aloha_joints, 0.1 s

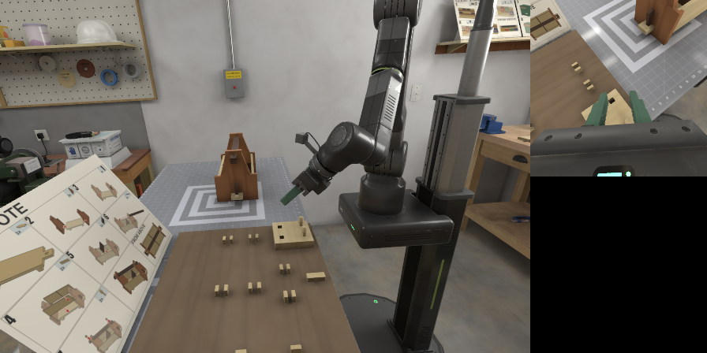R joints -56 22 121 -57 53 131, 401 177 121, 57 -36 -74, -53 -85 1, 34. Torso joints 533. Base. Camera 479 835 453, -2 -93 -38, -100 4 -5
[-0.980, 0.378, 2.119, -1.001, 0.923, 2.281, 0.31, 0.533, 0.000, 0.000, 0.000]

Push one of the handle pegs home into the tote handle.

[-1.066, 0.372, 2.189, -1.088, 0.844, 2.323, 0.28, 0.533, 0.000, 0.000, 0.000]
